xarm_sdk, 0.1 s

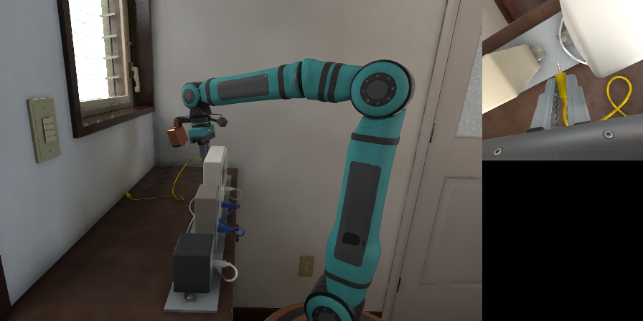R 547 22 117, -14 -5 -99, -38 92 1, 10. Camera -121 713 390, 58 -77 -27, -79 -61 4
arm.set_servo_cartesian([546.7, 22.5, 116.8, 179.7, -8.3, -157.4])
arm.set_gripper_position(81)

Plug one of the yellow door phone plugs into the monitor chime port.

arm.set_servo_cartesian([510.1, -8.1, 119.2, 179.7, -8.0, -185.3])
arm.set_gripper_position(0)
